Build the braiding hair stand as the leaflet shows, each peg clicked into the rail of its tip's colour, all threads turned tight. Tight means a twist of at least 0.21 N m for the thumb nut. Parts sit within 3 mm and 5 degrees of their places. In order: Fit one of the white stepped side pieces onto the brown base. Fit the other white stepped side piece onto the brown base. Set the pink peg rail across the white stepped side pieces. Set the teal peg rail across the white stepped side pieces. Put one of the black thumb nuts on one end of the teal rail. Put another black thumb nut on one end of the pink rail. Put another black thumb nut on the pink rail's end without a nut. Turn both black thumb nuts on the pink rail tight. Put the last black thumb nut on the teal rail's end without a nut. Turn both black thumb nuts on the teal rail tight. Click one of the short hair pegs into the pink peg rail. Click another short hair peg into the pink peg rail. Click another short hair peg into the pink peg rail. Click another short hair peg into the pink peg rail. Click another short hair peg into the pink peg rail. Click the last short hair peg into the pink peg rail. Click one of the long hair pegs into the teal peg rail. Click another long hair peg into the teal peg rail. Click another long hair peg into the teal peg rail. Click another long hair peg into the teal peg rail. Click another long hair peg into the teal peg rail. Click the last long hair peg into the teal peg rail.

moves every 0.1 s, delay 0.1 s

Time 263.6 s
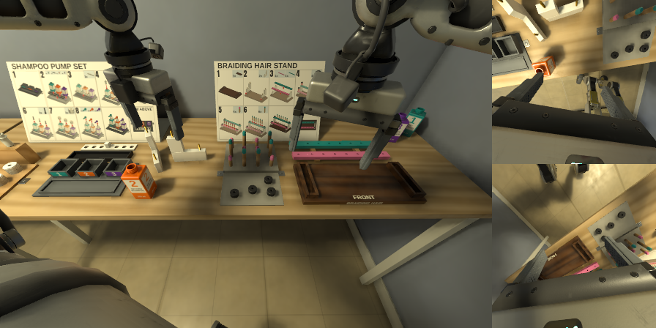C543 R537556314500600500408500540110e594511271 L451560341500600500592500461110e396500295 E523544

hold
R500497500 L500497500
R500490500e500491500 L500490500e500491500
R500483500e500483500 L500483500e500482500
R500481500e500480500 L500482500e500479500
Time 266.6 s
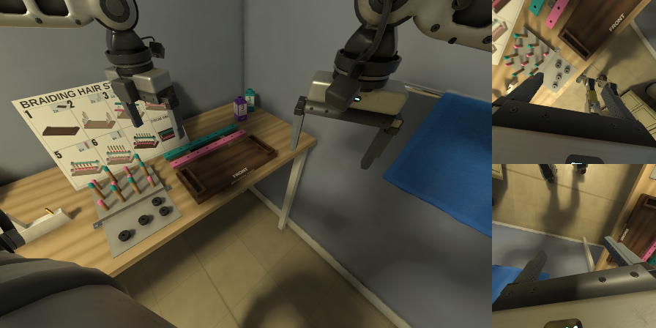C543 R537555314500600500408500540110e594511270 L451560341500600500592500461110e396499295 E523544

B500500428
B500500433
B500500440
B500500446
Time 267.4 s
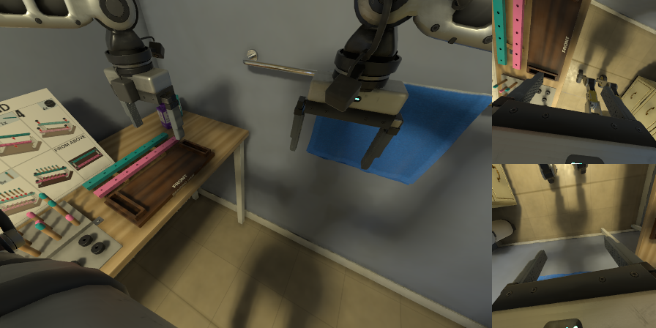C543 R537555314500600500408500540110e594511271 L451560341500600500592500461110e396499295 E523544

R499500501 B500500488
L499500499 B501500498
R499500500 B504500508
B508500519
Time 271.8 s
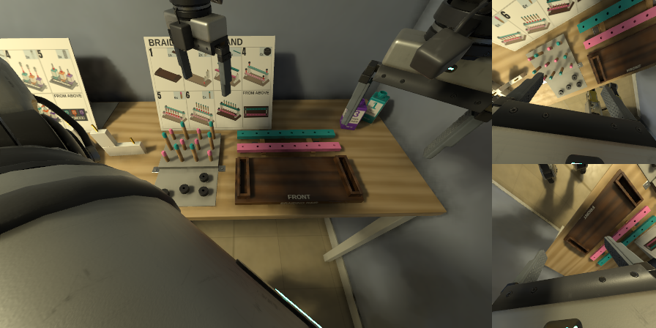C552 R556552305500600500420500560110e601508249 L478557352500600500580500441109e413498320 E537553

R510498476 L473507501500480500460
R512500470 L467509501500476500470
R513501469 L466511501500475500500e475557493
R511500474 L474510501500479500500
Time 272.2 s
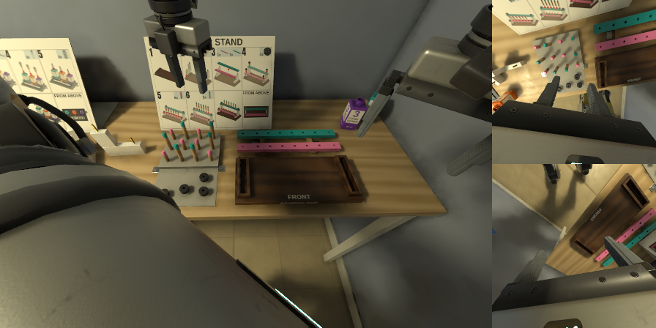C552 R562552292500600500420500560110e609509239 L464561353501600500596499473040e402515316 E537553

R509500480e506501488 L480508501500483501500e499575504
R508500482e509500483 L481508501500484501500e502549498
R508501481 L477508500500484501500e497525491
R508500480 L479506500500485501500e492512488
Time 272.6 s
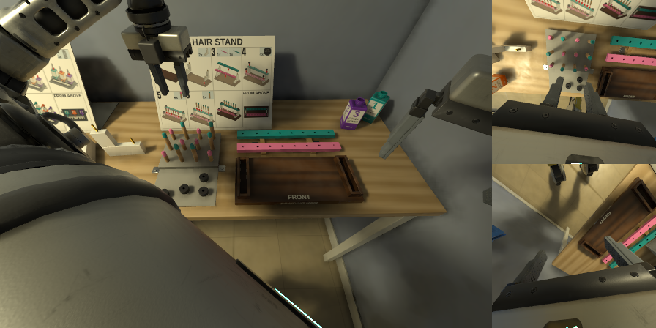C552 R565552285500600500420500560110e613509231 L457564353501600500600499495040e402540315 E537553

R510500477 L475508501500482501500e490508485
R512500473 L470510502500477501500e488509481
R513500469 L466511501500474500500e488510478
R515500464 L461512502500470500500e488512475
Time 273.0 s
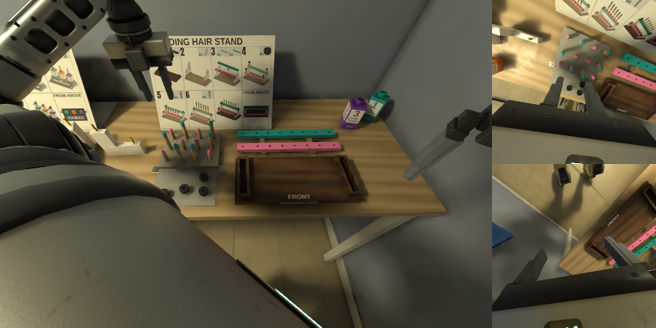C552 R569552274500600500420500560110e617510219 L445568353500600500597500524040e397544307 E537553

R518500458 L454515503500464500500e489514473
R516501462 L449517502500461501500e488510471
R511501472 L448517502500460501500e490509473
R506501485 L448517503500460501500e494511477
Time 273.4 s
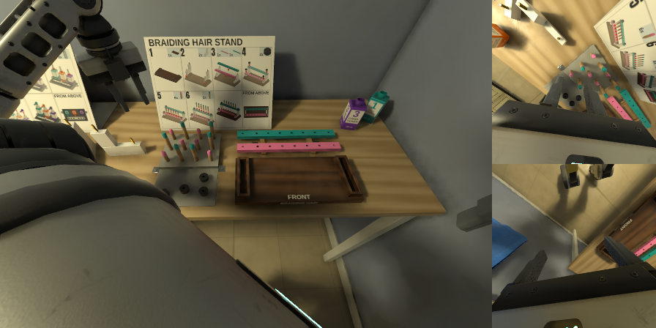C552 R576552258500600500420500560110e620514202 L425574354500600500571500571040e392549296 E537553

L448518504500460500500e497512481
L449518503500461500500
L450517503500462501500
L460515502500469501500
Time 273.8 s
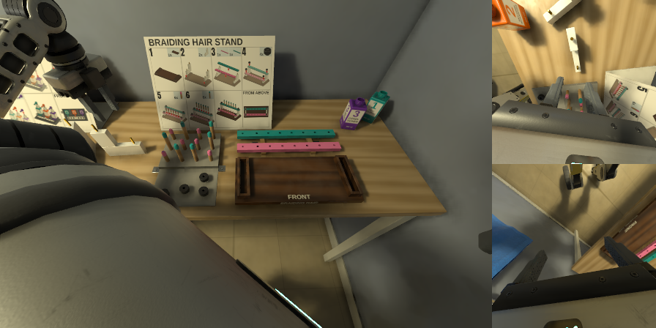C552 R577553256500600500420500560110e620514200 L403582355501600500519500598040e391553289 E537553

L474512502500479500500
L487508501501489500500
hold
L500500500500500501500
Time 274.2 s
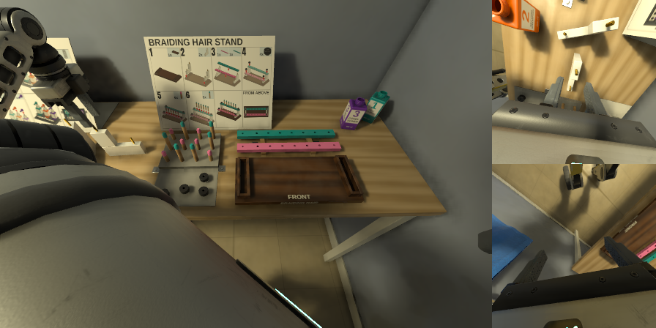C552 R577553256500600500420500560110e620514200 L393586356501600500491500600040e392555287 E537553

hold
L500500501
hold
hold
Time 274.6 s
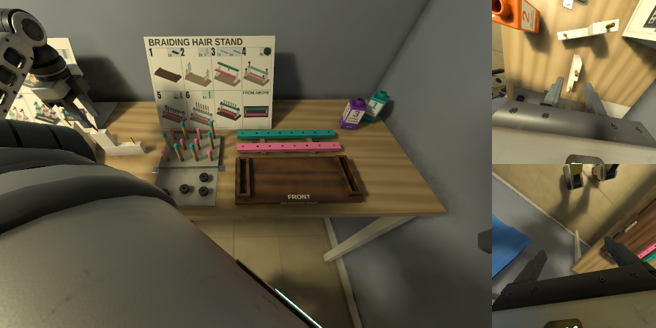C552 R577553256500600500420500560110e620514200 L393586356500600500491500600040e392555288 E537553

L501512501
L501524502
L500532502e501505494
L500534501e501506493
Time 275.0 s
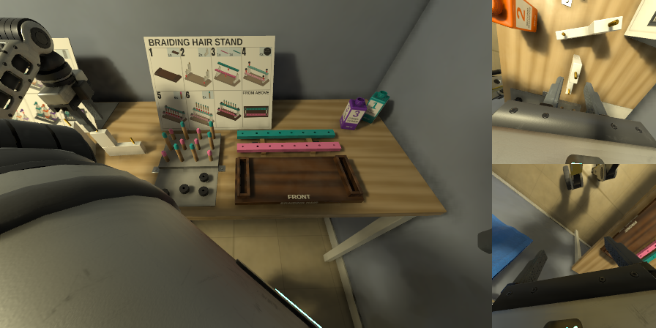C552 R577553256500600500420500560110e620514200 L393593357500600500491500600040e392556287 E537553

L500532499e501507494
L500526500
L500514500
L500504500500501500460
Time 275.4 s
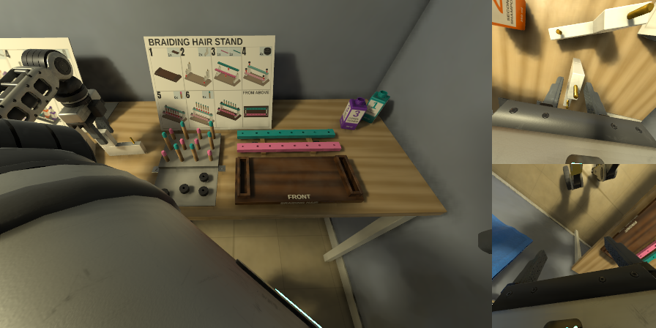C552 R577552256500600500420500560110e620514200 L393605357500600500491500600040e393559285 E537553

hold
hold
L500500500
hold
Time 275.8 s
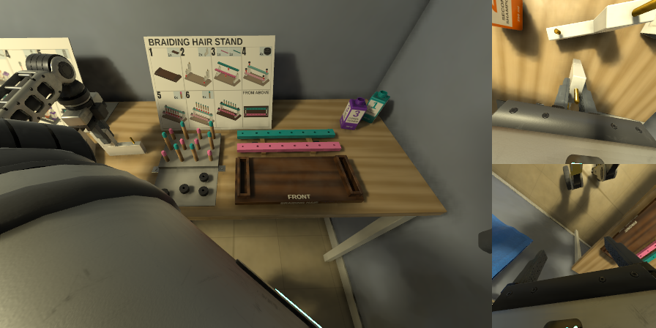C552 R577552256500600500420500560110e620514200 L393606357500600500492500600017e393559285 E537553

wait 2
Le506511501
Le511519502
Le512519503
Le511517504
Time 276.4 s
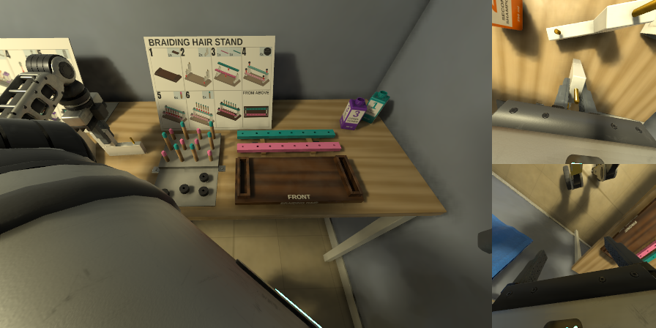C552 R577553256500600500420500560110e620514200 L393606356500600500492500600017e396565286 E537553

L501495500
L502483498501500499500e497495499
L506474492501502498500e489484492
L515475479502506497500e485483479
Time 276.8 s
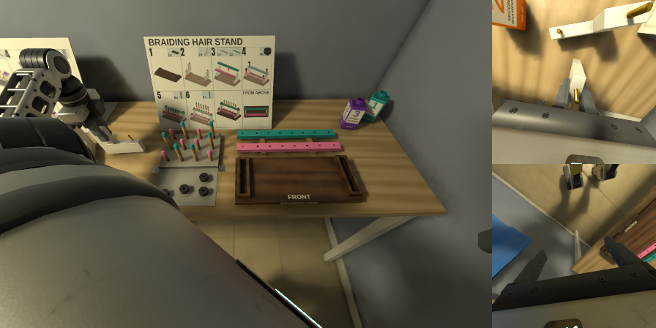C552 R577553256500600500420500560110e620514200 L394600355501600501493499600017e396564285 E537553

L524482467502509496500e491496468
L530489458503511495500e503514463
L533494455503513494500
L535497455503513494500
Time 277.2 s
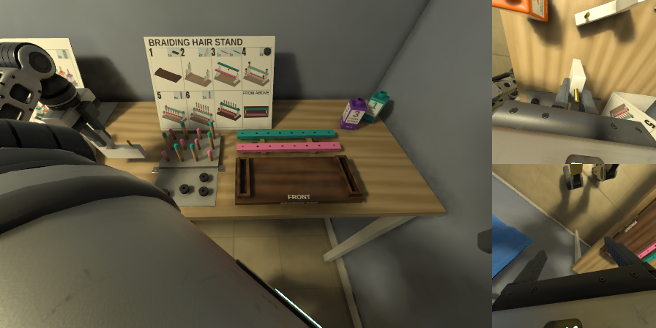C552 R577553256500600500420500560110e620514200 L406594339508600505509494599017e395567270 E537553

L538497457503513495500
L542496461504514496500
L545496468504514496500
L547496479503514497500
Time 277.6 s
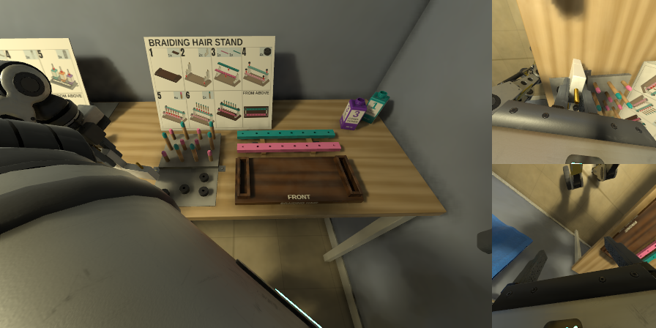C552 R577553256500600500420500560110e620514201 L423592322514599509528488595017e400573256 E537553

L547496493503514498500
L546495510502514500500
L548495522502514501500
L556495525502514501500e492487566
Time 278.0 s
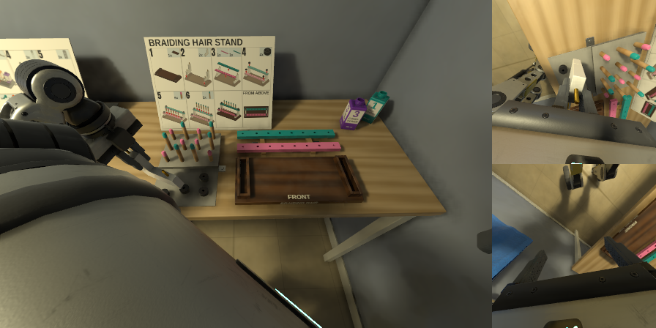C552 R577553256500600500420500560110e620514200 L443591324516598508547485587017e399573269 E537553

L562495520502512501500e496480571
L560495511501511501500
L557496505501510501500
L547497500501508500500
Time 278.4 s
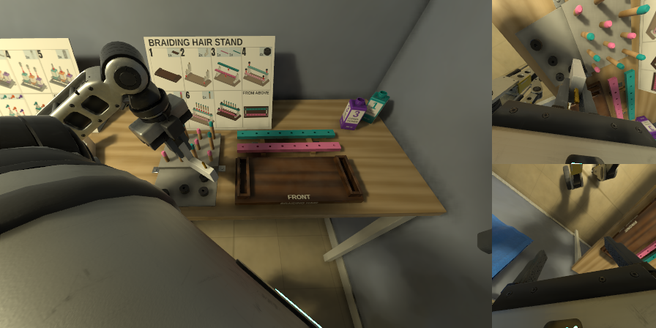C552 R577553256500600500420500560110e620514200 L468589330514599508562485577017e399562298 E537553

L533498497501506500500
L526498495500505500500
L523498494500504500500
L522498495500504500500e517495523
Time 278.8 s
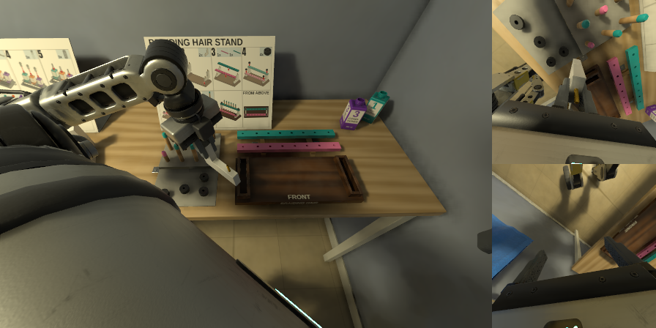C552 R577553256500600500420500560110e620514200 L480588328513599507568485572017e403550314 E537553

L524498493500505500500
L530498488500507501500
L537498482501510502500e553534524
L545497489501512502500
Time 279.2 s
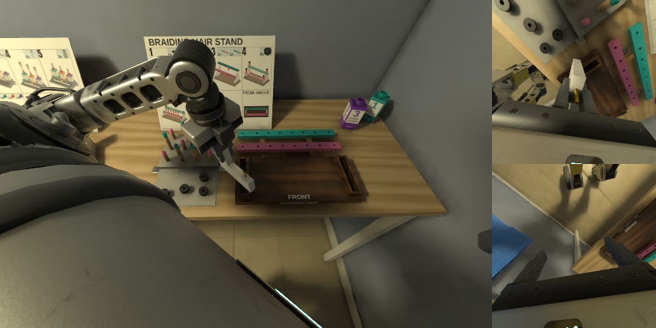C552 R577552256500600500420500560110e620514200 L496588321512599506577487562017e420561323 E537553

L551497500500512502500
L554498508500513503500e566511519
L555498510500513503500e561498517
L555497511500513502500e556493513
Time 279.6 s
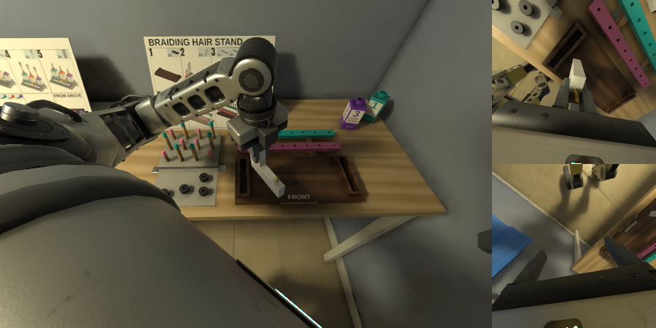C552 R577553256500600500420500560110e620514200 L516587324508600504587491549017e448566331 E537553

L555497511500512502500e554492508
L555498511500512502500e551486506
L555498511500513501500e546475507
L555498511500513501500e543465507
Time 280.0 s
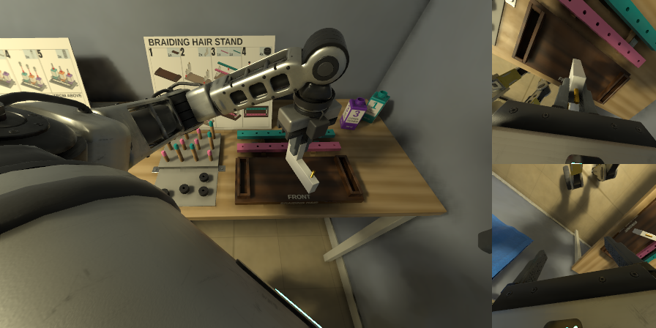C552 R577552256500600500420500560110e620514200 L539586329505600503595495531017e471559335 E537553

L554498511499513501500e544461504
L555498512499512501500e547466496
L555498512499512501500
L551503511499512501500
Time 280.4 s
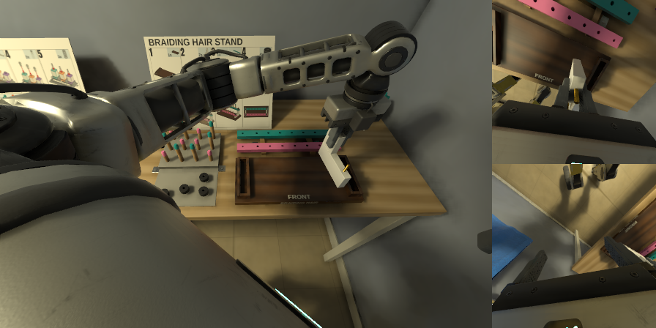C552 R577553256500600500420500560110e620514200 L566585334501600501599499511017e492545333 E537553

L544510509499510501500
L530517506499507500500
L515522504
L505520502499501499500
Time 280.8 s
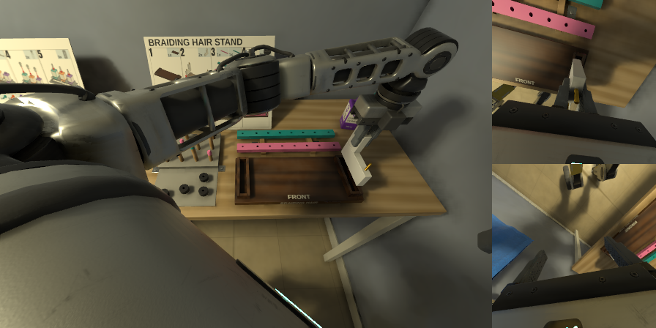C552 R577553256500600500420500560110e620514201 L576591336499600501600501502017e505543324 E537553

L501512501
hold
L500501500
L500500500500500500500
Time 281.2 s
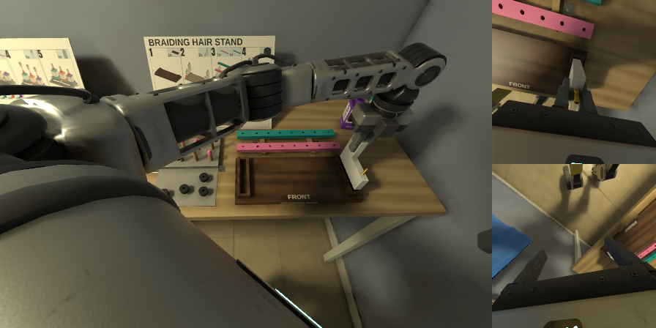C552 R577553256500600500420500560110e620514200 L577595336500600500600500502017e506544323 E537553

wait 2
L500500500
L500502500
L501504500
L500505500
L500505500501500500500
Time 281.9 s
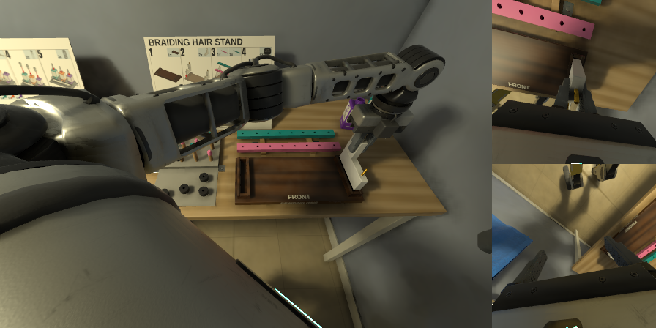C552 R577553256500600500420500560110e620514200 L577596336500600500600500502017e506545323 E537553

L500506500
L500506500
L500505500
L500505500
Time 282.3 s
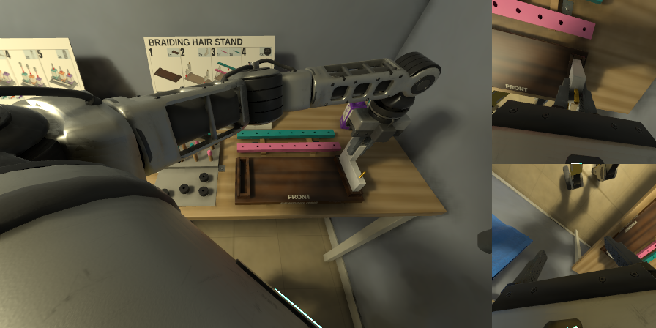C552 R577553256500600500420500560110e620514200 L577598336500600501600500502017e506546323 E537553

L500505500
L500505500
L500504500
hold
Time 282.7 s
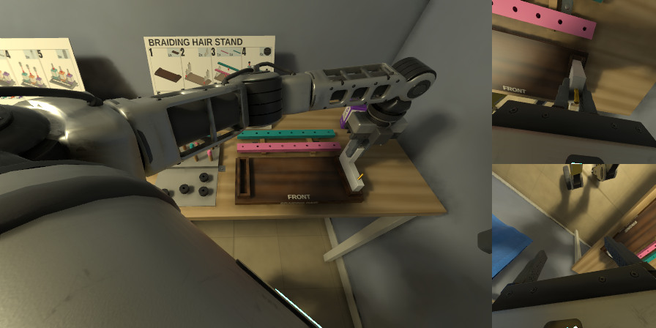C552 R577553256500600500420500560110e620514200 L577601336500600501600500502018e506547322 E537553

hold
L500501500500500500523
hold
L500501500
